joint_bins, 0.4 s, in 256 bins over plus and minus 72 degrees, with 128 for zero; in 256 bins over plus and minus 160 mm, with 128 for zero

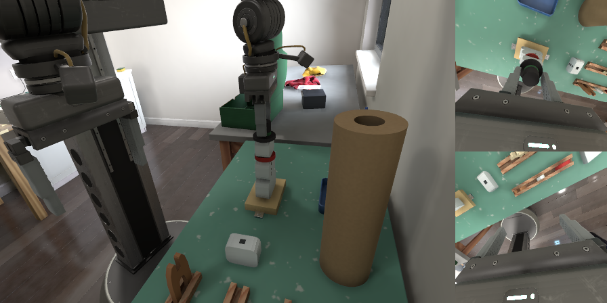R joints 84 41 -96 124 -84 -10 173, 416 -259 252, 0 0 -100, 0 -100 0, 110. L joints 100 1 -133 99 -46 3 -158, 478 75 201, 1 0 -100, 30 -95 0, 42. Torso joints 845. Base. Camera 727 -376 422, -55 69 -48, 81 57 -10

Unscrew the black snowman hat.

128 128 128 128 128 128 128 255 128 128 128 128 128 128 128 1 128 128 128 128
